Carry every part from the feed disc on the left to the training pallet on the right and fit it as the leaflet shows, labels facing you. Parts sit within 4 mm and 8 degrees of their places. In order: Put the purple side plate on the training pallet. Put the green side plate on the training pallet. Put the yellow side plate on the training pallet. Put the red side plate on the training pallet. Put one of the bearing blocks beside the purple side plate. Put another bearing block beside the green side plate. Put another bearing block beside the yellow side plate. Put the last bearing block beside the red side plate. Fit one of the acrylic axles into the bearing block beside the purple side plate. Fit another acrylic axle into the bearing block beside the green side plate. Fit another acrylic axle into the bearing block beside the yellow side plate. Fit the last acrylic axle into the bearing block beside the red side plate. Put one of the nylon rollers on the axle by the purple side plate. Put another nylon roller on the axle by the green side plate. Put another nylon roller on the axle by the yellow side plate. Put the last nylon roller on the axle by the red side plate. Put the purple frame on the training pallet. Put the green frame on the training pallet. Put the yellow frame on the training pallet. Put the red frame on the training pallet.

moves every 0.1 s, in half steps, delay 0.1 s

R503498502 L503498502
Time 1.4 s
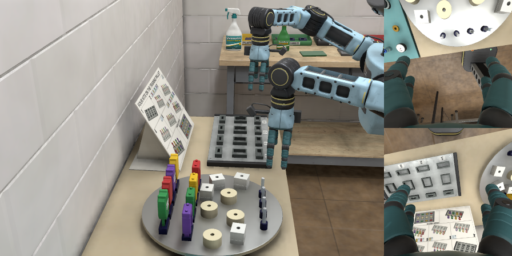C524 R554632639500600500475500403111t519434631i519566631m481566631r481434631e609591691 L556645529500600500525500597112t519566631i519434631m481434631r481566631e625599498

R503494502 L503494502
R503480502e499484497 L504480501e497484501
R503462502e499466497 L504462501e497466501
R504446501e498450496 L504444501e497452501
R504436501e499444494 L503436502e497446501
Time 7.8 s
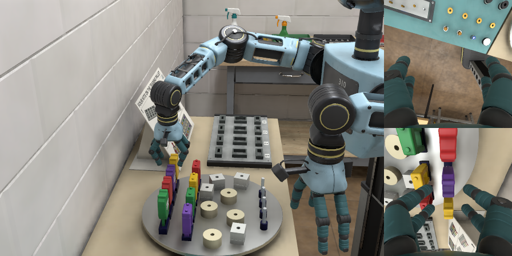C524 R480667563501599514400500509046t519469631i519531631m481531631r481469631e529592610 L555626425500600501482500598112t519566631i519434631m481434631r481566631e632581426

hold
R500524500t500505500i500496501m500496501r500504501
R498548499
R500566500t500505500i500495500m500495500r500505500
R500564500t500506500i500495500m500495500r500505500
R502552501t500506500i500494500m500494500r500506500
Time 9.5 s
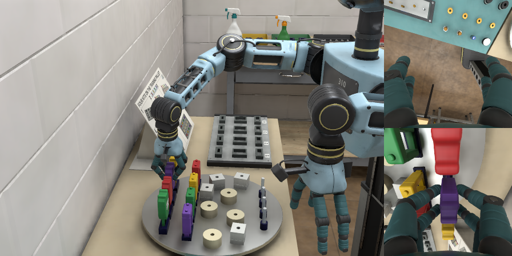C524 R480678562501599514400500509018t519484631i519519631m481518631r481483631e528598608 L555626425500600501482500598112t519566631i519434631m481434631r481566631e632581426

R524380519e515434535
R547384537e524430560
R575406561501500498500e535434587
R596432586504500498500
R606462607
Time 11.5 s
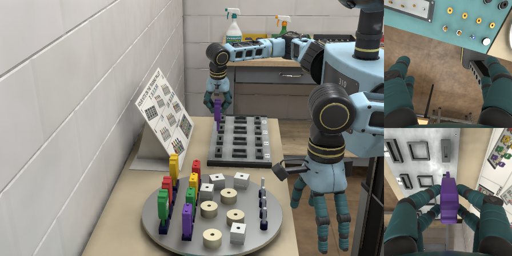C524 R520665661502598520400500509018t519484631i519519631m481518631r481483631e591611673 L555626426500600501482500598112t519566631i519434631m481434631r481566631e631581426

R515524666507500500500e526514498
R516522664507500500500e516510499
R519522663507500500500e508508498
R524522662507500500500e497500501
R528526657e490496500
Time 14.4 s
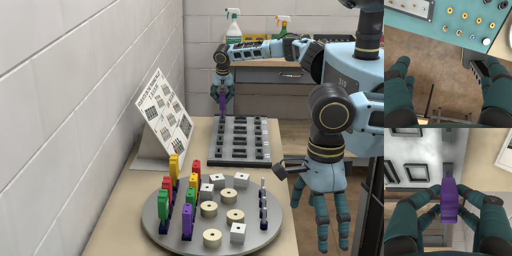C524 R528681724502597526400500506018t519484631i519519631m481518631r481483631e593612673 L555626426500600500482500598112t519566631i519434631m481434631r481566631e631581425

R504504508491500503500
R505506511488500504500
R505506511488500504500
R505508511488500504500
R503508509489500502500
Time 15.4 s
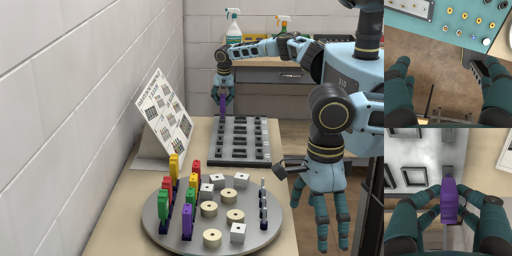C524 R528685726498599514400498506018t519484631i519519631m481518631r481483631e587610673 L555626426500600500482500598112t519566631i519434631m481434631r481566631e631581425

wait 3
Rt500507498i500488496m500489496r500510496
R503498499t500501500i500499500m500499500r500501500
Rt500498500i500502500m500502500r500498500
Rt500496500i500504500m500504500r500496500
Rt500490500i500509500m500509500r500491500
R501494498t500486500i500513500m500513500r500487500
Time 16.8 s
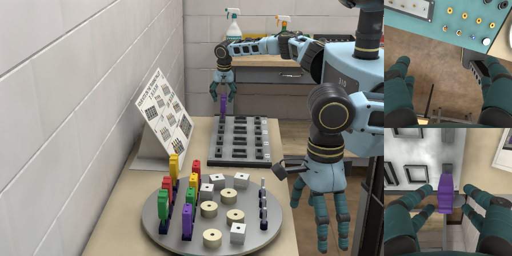C524 R528678726498599514400497506046t519469631i519531631m481531631r481469631e589610673 L555626426500600500482500598112t519566631i519434631m481434631r481566631e631581425

R500388478
R489424446498500499500
R479460410494500498500
R473486374492500497500
R468498349491500499500
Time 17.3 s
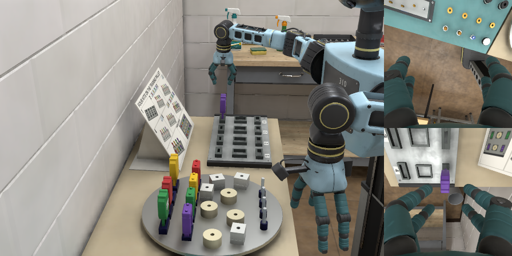C524 R526658719498599513400497506046t519469631i519531631m481531631r481469631e594609674 L556626426500600500482500598112t519566631i519434631m481434631r481566631e631581425

R468504335490500500500
R470506329488500499500
R474508327487502501500e493504500
R474508327486502500500e483502500
R475508328486500500500e476500500
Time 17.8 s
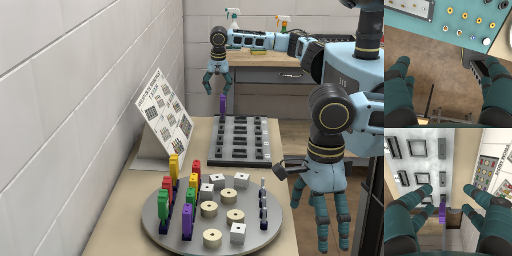C524 R520658686498600508400498507046t519469631i519531631m481531631r481469631e597610674 L556626426500600500482500598112t519566631i519434631m481434631r481566631e631581425

R477508326487500501500
R477508326488500499500
R478508327488500499500
R478508327486500500500
R475508328487500501500
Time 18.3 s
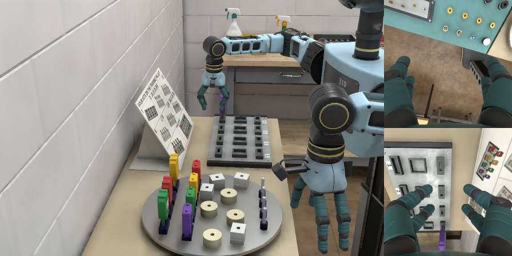C524 R515660650498600501400498508046t519469631i519531631m481531631r481469631e588608673 L555626426500600500482500598112t519566631i519434631m481434631r481566631e631581425

R474508327487500501500
R473508328487500501500
R471510327487500501500e386464453
R467508329487500501500e381458437
R464508330487500501500e381464426
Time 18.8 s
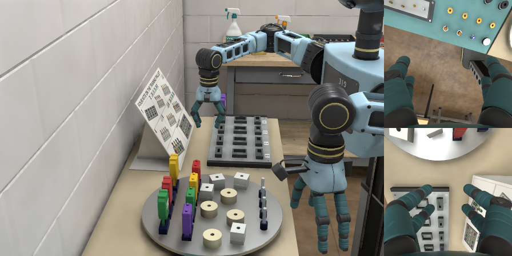C524 R509662614498600494400499508046t519469631i519531631m481531631r481469631e567601667 L555626426500600500482500598112t519566631i519434631m481434631r481566631e631581426

R460506332487502501500e383472409
R455508333487502501500e391478401
R452508333487500501500
R447508334487500501500
R443508337488500504500
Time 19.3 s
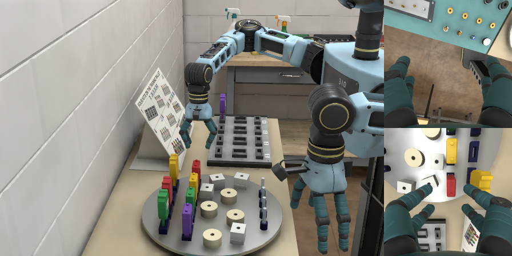C524 R500664579499599488400500509046t519469631i519531631m481531631r481469631e543594648 L555626425500600500482500598112t519566631i519434631m481434631r481566631e632581426

R436508339488500504500
R431508343488502504500e443516357
R426508347489502502500
R423508357489502502500
R434506381491500503500
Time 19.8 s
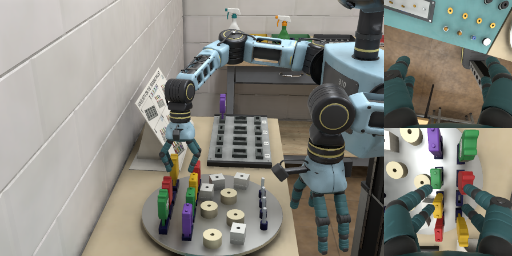C524 R487665545499598481400501509046t519469631i519531631m481531631r481469631e529597618 L555626425500600500482500598112t519566631i519434631m481434631r481566631e632581426

R448504410492500504500
R470502448
R487502477495500504500
R497500493
hold
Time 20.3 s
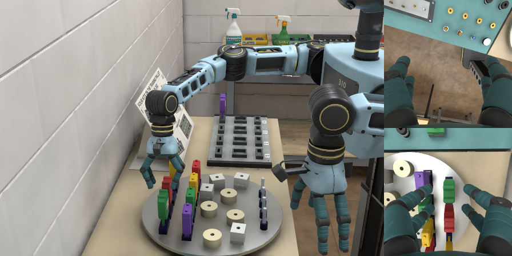C524 R477666527499597477400501509046t519469631i519531631m481531631r481469631e528603597 L555626425500600500482500598112t519566631i519434631m481434631r481566631e632581426

hold
hold
R502526501t500505500i500495500m500495500r500505500
R502552504
R501568506500502500500t500505500i500495500m500495500r500505500
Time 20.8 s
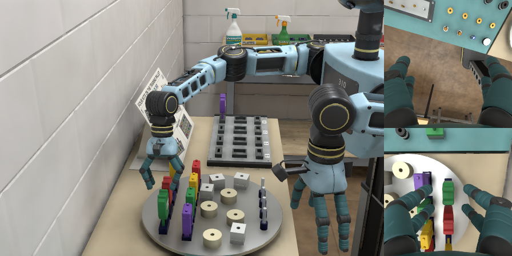C524 R476667526498597476400500509044t519470631i519531631m481531631r481470631e528603597 L555626425500600501482500598112t519566631i519434631m481434631r481566631e632581426

R501568506t500505500i500494500m500495500r500505500
R502554504t500505500i500494500m500495500r500505500
R503540502t500505500i500494500m500495500r500505500
R503522502t500505500i500494500m500495500r500505500
Rt500505500i500494500m500495500r500505500
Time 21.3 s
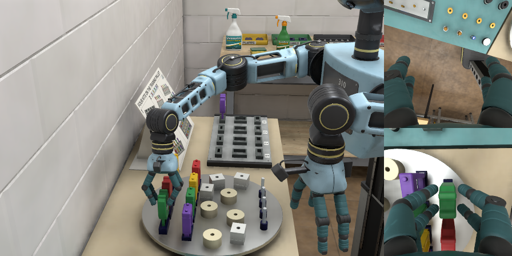C524 R476680527498597476400501510027t519478631i519522631m481523631r481477631e529610595 L555626425500600500482500598112t519566631i519434631m481434631r481566631e632581426

Rt500505500i500494500m500495500r500505500
Rt500501500i500499500m500495500r500505500
Rt500503499i500495498m500497499r500503499
Rt500508497i500487495m500490496r500510496
R503484502t500513495i500480492m500483493r500517493e498488496
R503456502t500514494i500479491m500480492r500519492e498468503
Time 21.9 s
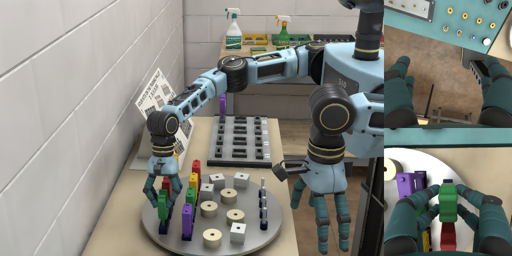C524 R476681527498597476400500510019t519482631i519518631m481518631r481482631e529611595 L555626425500600500482500598112t519566631i519434631m481434631r481566631e632581426

R504420505i500479491m500481492e497454515
R510388507t500513495e497442522
R527376521e497434544
R554384542
R580408570503500499500
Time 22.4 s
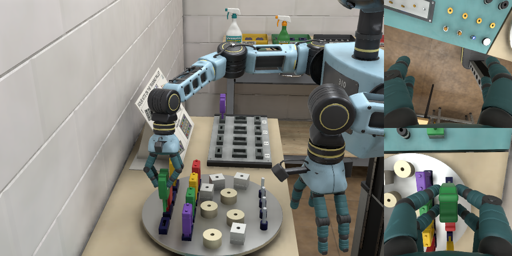C524 R478663528497597476401500510018t519483631i519518631m481518631r481483630e528601599 L555626425500600501482499598112t519566631i519434631m481434631r481566631e632581426

R602436595
R611466613504498498500
R611492628e548480642
R604510638505500496500
R594518645
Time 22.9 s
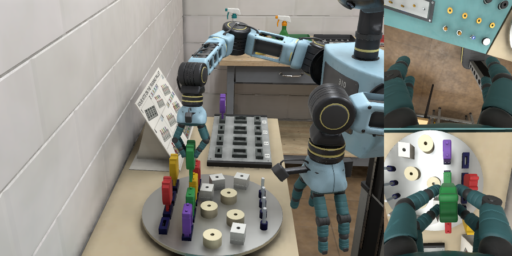C524 R498653549496597477400498510018t519483631i519518631m481518631r481483630e533591627 L555626425500600501482499598112t519566631i519434631m481434631r481566631e632581426

R585522651505500496500
R572522656
R561524661505498496500
R552524664505500496500
R544524666506500495500
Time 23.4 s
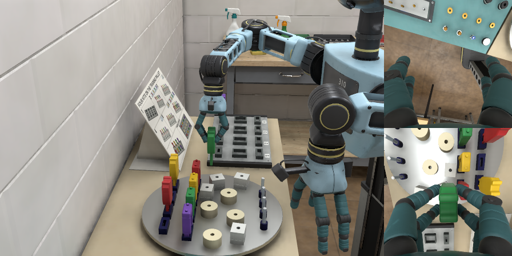C524 R513658582496598479400498510018t519483631i519518631m481518631r481483630e551595656 L555626425500600501482499598112t519566631i519434631m481434631r481566631e632581426

R535524668
R528524670507500497500
R523524671
R518522671507500497500
R515522673507500497500e591530512
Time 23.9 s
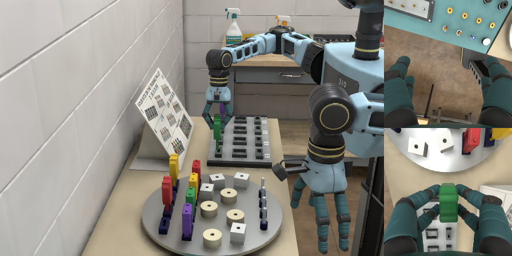C524 R518662617497598482400499510018t519483631i519518631m481518631r481483630e579604672 L556626426500600501482499598112t519566631i519434631m481434631r481566631e631581425

R512522673e576530506
R512524673506500499500e562528502
R515524673506500499500
R517524672506500499500
R518522671507500500500
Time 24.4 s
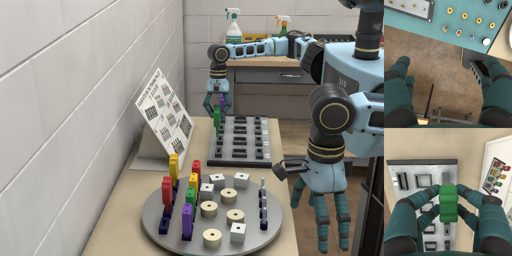C524 R519667652498599484400500510018t519483631i519518631m481518631r481483630e595610674 L555626426500600501482500598112t519566631i519434631m481434631r481566631e631581425

R523522671508500498500
R527524669e500500500
R531530662e490502500
R531536638506500499500
R528544604
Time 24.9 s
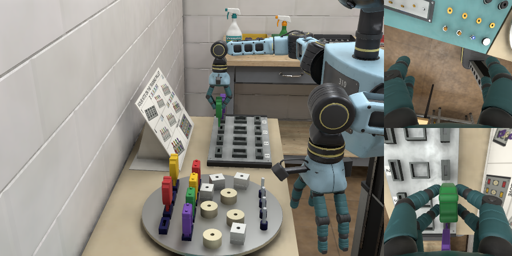C524 R523673687499599486400500510018t519483631i519518631m481518631r481483630e597610674 L555626426500600500482500598112t519566631i519434631m481434631r481566631e631581425

R521540565
R513526533
R507510515504500501500
hold
hold
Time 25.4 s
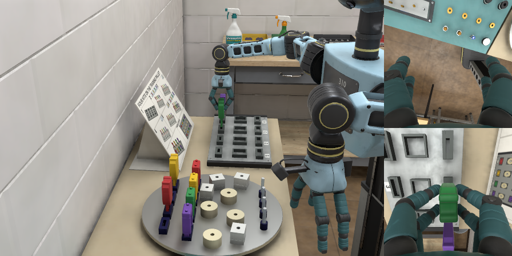C524 R525679698499599488400500509018t519483631i519518631m481518631r481483630e594610674 L555626426500600500482500598112t519566631i519434631m481434631r481566631e631581425

hold
hold
R503502499
R502506497
R502508497
R502508497
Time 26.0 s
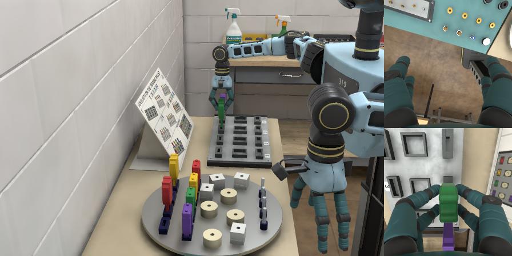C524 R525680698499599489400500510018t519483631i519518631m481518631r481483630e594610674 L555626426500600500482500598112t519566631i519434631m481434631r481566631e631581425

R502506494
R503504492
R502504497496500502500
R503506502493500503500
R504510508491500503500t500512496m500481492
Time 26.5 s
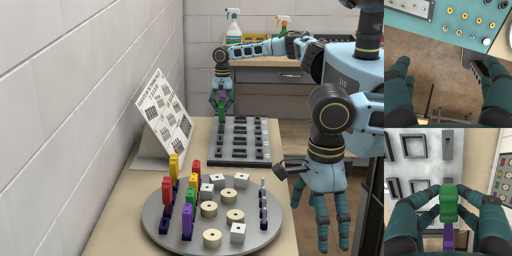C524 R525681697498599488400500509018t519483631i519518631m481518631r481483630e594610674 L556626426500600500482500598112t519566631i519434631m481434631r481566631e631581425

R505512511489500502500
R500500500500500500500
hold
R499500497
hold
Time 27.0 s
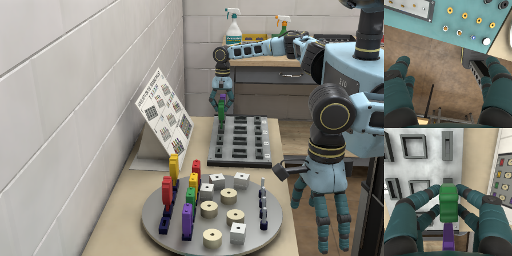C524 R525681698498599486400499510018t519483631i519518631m481518631r481483630e594610674 L556626426500600500482500598112t519566631i519434631m481434631r481566631e631581425

hold
hold
R503492499
R503484499
R503482499
hold
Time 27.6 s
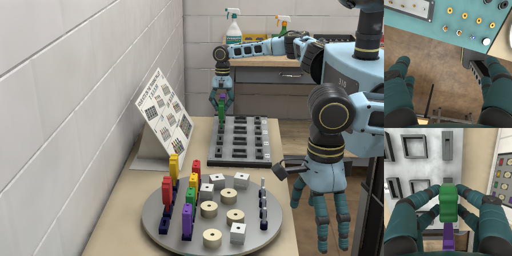C524 R525680698498599486400499510018t519483631i519518631m481518631r481483630e594610674 L555626426500600500482500598112t519566631i519434631m481434631r481566631e631581425

hold
hold
hold
R502500501
R502504501
R503508502
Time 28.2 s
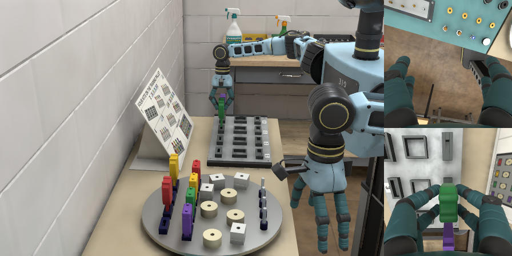C524 R525679698498599486400499510018t519483631i519518631m481518631r481483630e594610674 L555626426500600500482500598112t519566631i519434631m481434631r481566631e631581425

R503510502
R502510501
R501508498
R500506493
R502504494
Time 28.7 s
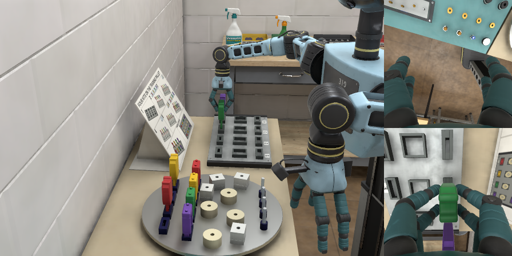C524 R525681698498599486400499510018t519483631i519518631m481518631r481483630e594610674 L555626426500600500482500598112t519566631i519434631m481434631r481566631e631581425

R503504499497502501500
R504504505493502500500
R503506509490500500500
R503508509489500502500
R503510509489500502500
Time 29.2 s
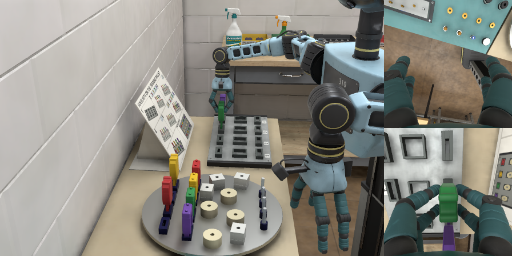C524 R525683699498598482401500510018t519483631i519518631m481518631r481483630e592609674 L555626426500600500482500598112t519566631i519434631m481434631r481566631e631581425

R503508509489500502500
R504508508
R504508505
R503508502
hold
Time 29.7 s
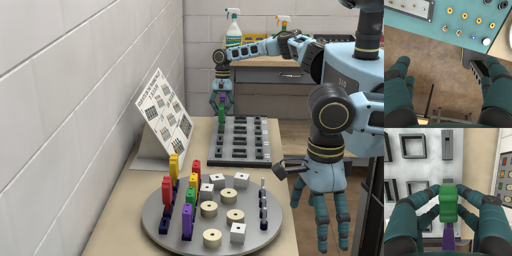C524 R526685700497597476401500510018t519483631i519518631m481518631r481483630e588609673 L555626426500600500482500598112t519566631i519434631m481434631r481566631e631581425

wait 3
Rt500507498i500488496m500489496r500510497
Rt500501500i500499500m500499500r500501500
Rt500498500i500502500m500502500r500498500
Rt500496500i500504500m500504500r500496500
Rt500491500i500509500m500509500r500491500
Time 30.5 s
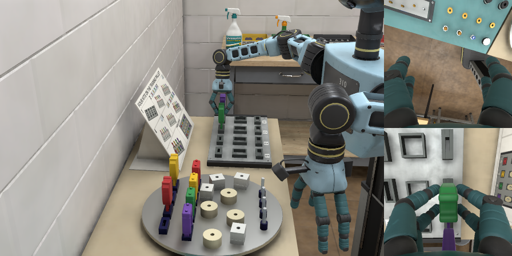C524 R526685700497597476401500510022t519481631i519520632m481520631r481481631e588609673 L556626426500600500482500598112t519566631i519434631m481434631r481566631e631581425

R500496500t500487500i500513500m500513500r500487500
R501476498t500490500i500509500m500509500r500490500
R503452499t500495500r500495500
R504412498t500499500
R504378498
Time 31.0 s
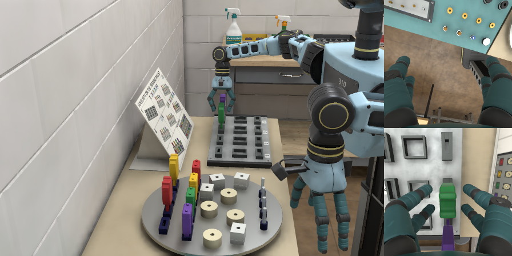C524 R525681700497597476401499510046t519469631i519531632m481531631r481469631e589609673 L555626426500600500482500598112t519566631i519434631m481434631r481566631e631581425

R503364492500496500500
R501372484500490500500
R500404458501472498500e506502499
R497438430501452498500
R493464398504432498500
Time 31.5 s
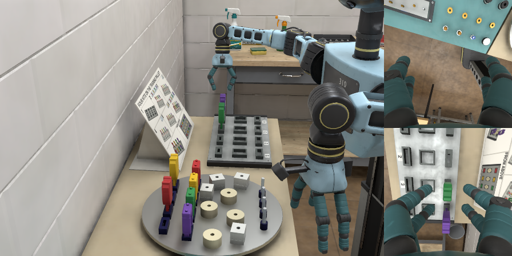C524 R525657696499597477400499501046t519469631i519531632m481531631r481469631e593608674 L556626426500600500482500598112t519566631i519434631m481434631r481566631e631581425

R490478377506418499500
R485484363506408502500
R483486359504404501500
R478488359503402502500
R474488361503402502500
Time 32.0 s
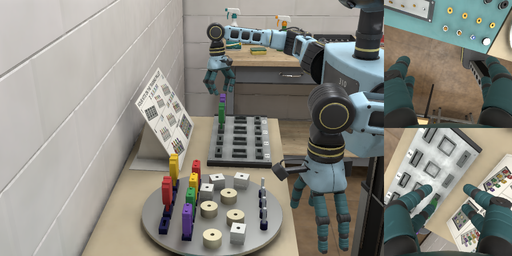C524 R523652671510598485418500443046t519469631i519531632m481531631r481469631e593608674 L556626426500600500482500598112t519566631i519434631m481434631r481566631e631581425

R470488363502402504500
R467488365501402506500
R464488366501404506500
R460488368500404507500
R456488370500404507500
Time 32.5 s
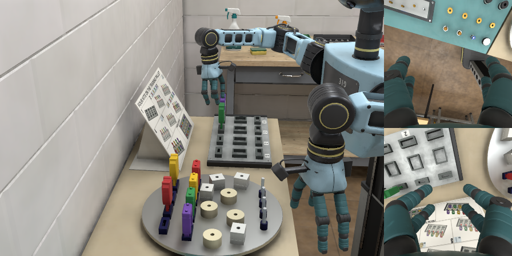C524 R516650643513599497474501404046t519469631i519531632m481531631r481469631e581604672 L555626426500600500482500598112t519566631i519434631m481434631r481566631e631581425

R452488372498402506500e402468462
R446488373497402508500e403462455
R443490375495402507500
R440502379495402507500
R436520381495404507500
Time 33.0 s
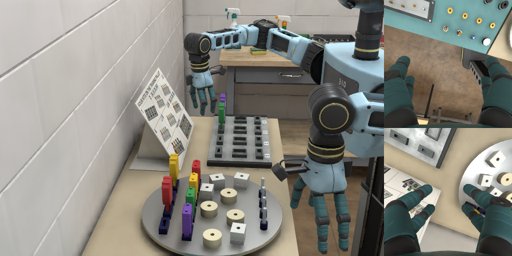C524 R505648616508600504543500409046t519469631i519531632m481531631r481469631e562597664 L555626426500600500482500598112t519566631i519434631m481434631r481566631e631581425

R431548382493404507500
R426570381491404506500
R423582386491404506500e417514409
R424584392491408506500
R435572411492422504500
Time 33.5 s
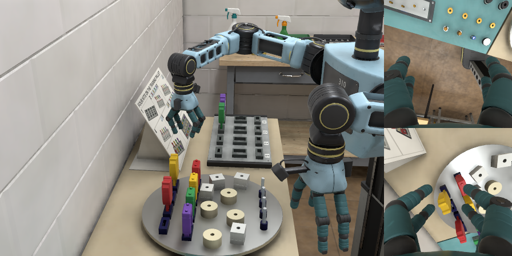C524 R490659591503600503591499458046t519469631i519531632m481531631r481469631e542596647 L555626425500600500482500598112t519566631i519434631m481434631r481566631e632581426

R449556433494440505500
R470534460495464504500
R486516481497482505500
hold
R502502501
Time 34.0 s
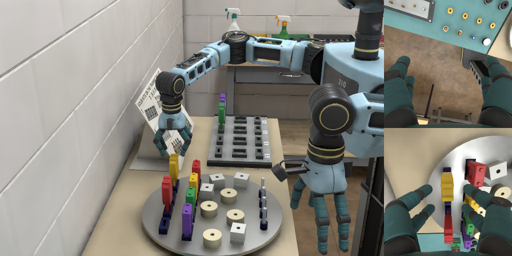C524 R481668580501600501599499490046t519469631i519531632m481531631r481469631e534601634 L555626425500600500482500598112t519566631i519434631m481434631r481566631e632581426

hold
R501500503500500500500
hold
hold
hold
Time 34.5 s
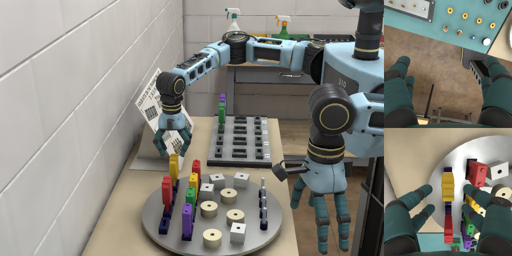C524 R481669580500600501600500490046t519469631i519531632m481531631r481469631e534601634 L555626425500600500482500598112t519566631i519434631m481434631r481566631e632581426

hold
hold
R502500504
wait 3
R504520505t500505500i500494499m500495500r500505500
R504542505
R504558505t500505500m500495500r500505500
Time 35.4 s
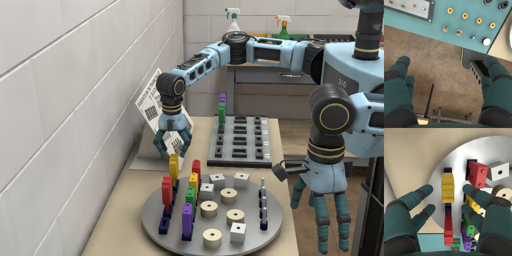C524 R481670580500600501600500490041t519471631i519529631m481529631r481471631e534601634 L555626425500600500482500598112t519566631i519434631m481434631r481566631e632581426

R503558502t500505500i500495500m500495500r500505500
R502546501499500502500t500505500i500496500m500495500r500505500
R502534501t500505500i500496500m500495500r500505500
Rt500505500i500496500m500495500r500505500
R503508502t500505500i500496500m500495500r500505500
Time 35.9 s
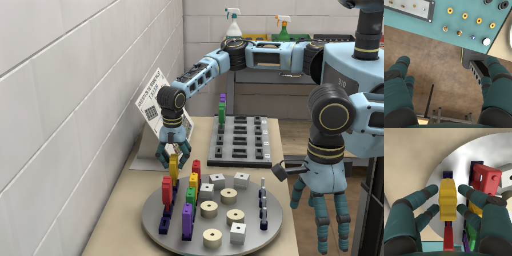C524 R481681580500600500600500490027t519479631i519522631m481522631r481478631e534606633 L555626425500600500482500598112t519566631i519434631m481434631r481566631e632581426

Rt500505500i500496500m500495500r500505500
Rt500505500i500496500m500495500r500505500
Rt500503499i500497499m500496499r500504499
Rt500507497i500489496m500489496r500511496
R501484503t500511495i500481493m500481492r500518493
R502456501t500512495i500480492m500480491r500519492e501478503
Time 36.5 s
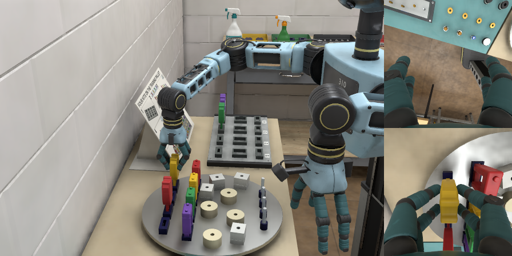C524 R482681580500600500600500490020t519483631i519519631m481519631r481483631e534606633 L555626425500600500482500598112t519566631i519434631m481434631r481566631e632581426

R505422503500502500500m500481492e504462508
R507394507500506500500
R516396519500518500500
R532416534501536498500
R549444553501556498500
